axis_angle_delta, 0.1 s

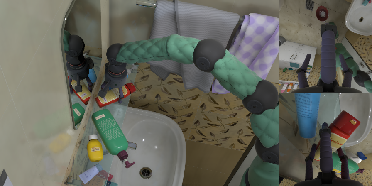R 279 -743 39, 0 -5 -100, -85 52 -2, 72. L 488 -89 278, 0 0 -100, 0 -100 0, 102. Camera 747 9 1217, -38 -47 -80, -83 55 7

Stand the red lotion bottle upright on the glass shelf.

right position: 0.0 0.1 2.1; rotation: 0.95 -0.03 0.30 0.1; gripper: 6.2
left rotation: -0.74 -0.68 0.01 0.1
